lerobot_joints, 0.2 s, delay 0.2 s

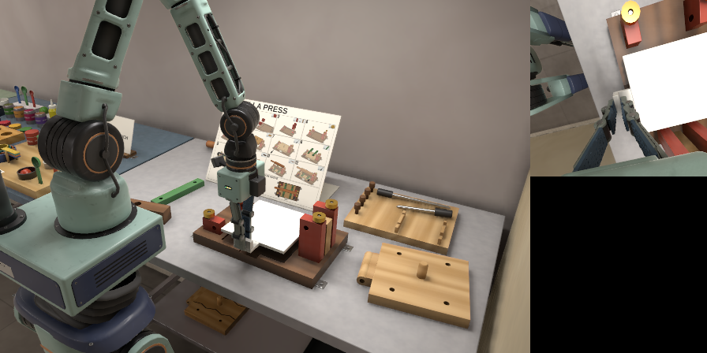R joints 1 24 -39 142 37 24 18, 262 -178 935, -1 0 -100, 100 0 -1, 11. Torso joints 432. Base. Camera -391 -637 1500, 76 47 -45, 52 -85 0
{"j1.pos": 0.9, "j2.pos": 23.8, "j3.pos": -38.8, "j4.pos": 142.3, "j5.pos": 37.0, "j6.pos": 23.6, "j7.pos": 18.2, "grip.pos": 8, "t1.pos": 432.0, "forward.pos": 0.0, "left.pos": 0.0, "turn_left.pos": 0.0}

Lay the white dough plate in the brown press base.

{"j1.pos": 6.4, "j2.pos": 25.3, "j3.pos": -32.9, "j4.pos": 142.9, "j5.pos": 42.3, "j6.pos": 20.0, "j7.pos": 12.7, "grip.pos": 0, "t1.pos": 432.2, "forward.pos": 0.1, "left.pos": -0.2, "turn_left.pos": 0.0}
